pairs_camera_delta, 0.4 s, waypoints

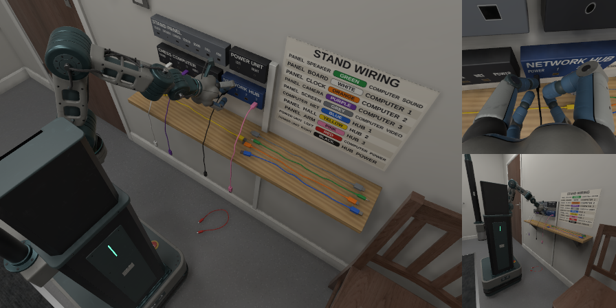R -35 -225 1135, 51 -8 86, 24 97 -6, 20, tips 0 -14 157, 21 0 124, 0 25 158, -26 0 158. Base. Camera 1693, 0 -61 -80

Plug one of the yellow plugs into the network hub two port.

position x=-3 y=+1 z=-4 grip=+1 thumb thumb_x=+0 thumb_y=+0 thumb_z=+0 index index_x=+0 index_y=+0 index_z=+0 middle middle_x=+0 middle_y=+0 middle_z=+0 ring ring_x=+0 ring_y=+0 ring_z=+0 | base forward=+0 left=+0 turn_left=+0.0
